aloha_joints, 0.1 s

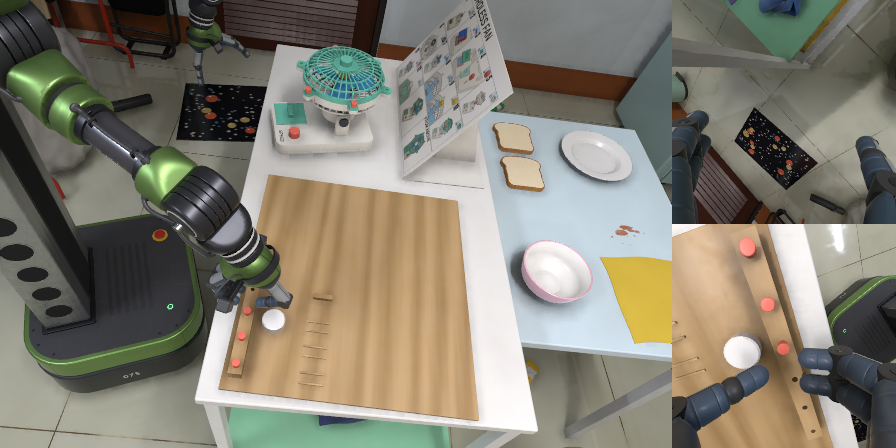R joints 52 -9 91 13 -47 158, 323 -498 857, -4 4 -100, -81 58 6, 23, tips 0 -21 130, 12 19 131, -12 19 131. L joints 14 1 62 0 -80 1, 420 307 749, 37 11 -92, -89 -25 -39, 126, tips 0 75 145, 12 -74 147, -12 -74 147. Torso joints 806. Base. Camera 258 -885 1578, 28 55 -79, 94 -32 11
[0.246, 0.011, 1.084, 0.006, -1.396, 0.025, 1.00, 0.000, 0.075, 0.145, 0.012, -0.074, 0.147, -0.012, -0.074, 0.147, 0.900, -0.158, 1.581, 0.234, -0.813, 2.759, 0.18, 0.000, -0.021, 0.130, 0.012, 0.019, 0.131, -0.012, 0.019, 0.131, 0.806, 0.000, 0.000, 0.000]

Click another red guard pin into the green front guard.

[0.246, 0.010, 1.084, 0.005, -1.396, 0.026, 1.00, 0.000, 0.075, 0.145, 0.012, -0.074, 0.147, -0.012, -0.074, 0.147, 0.900, -0.157, 1.572, 0.231, -0.804, 2.763, 0.18, 0.000, -0.021, 0.130, 0.012, 0.019, 0.131, -0.012, 0.020, 0.131, 0.806, 0.000, 0.000, 0.000]
